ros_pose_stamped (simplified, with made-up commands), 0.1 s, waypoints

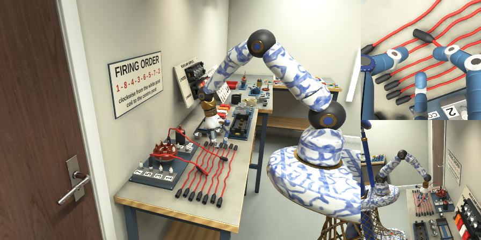R 452 -118 92, -27 -1 -96, 85 47 -24, 38, tips 0 -27 147, 24 13 146, -23 14 147. Base. Camera 271 894 623, 32 -87 -37, -94 -34 -3
pose: {position: {x: 0.4524, y: -0.1178, z: 0.0922}, orientation: {x: -0.511, y: -0.849, z: 0.072, w: 0.115}}
gripper: {position: 0.0384}
thumb: {thumb_x: 0.0000, thumb_y: -0.0275, thumb_z: 0.1467}
index: {index_x: 0.0237, index_y: 0.0132, index_z: 0.1462}
middle: {middle_x: -0.0233, middle_y: 0.0135, middle_z: 0.1466}
base: {forward: 0.0000, left: 0.0000, turn_left: 0.000}

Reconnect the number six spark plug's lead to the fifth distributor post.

pose: {position: {x: 0.4677, y: -0.1164, z: 0.0836}, orientation: {x: -0.639, y: -0.723, z: 0.185, w: 0.190}}
gripper: {position: 0.0386}
thumb: {thumb_x: 0.0000, thumb_y: -0.0281, thumb_z: 0.1468}
index: {index_x: 0.0238, index_y: 0.0133, index_z: 0.1462}
middle: {middle_x: -0.0239, middle_y: 0.0123, middle_z: 0.1467}
base: {forward: 0.0005, left: 0.0007, turn_left: -0.001}
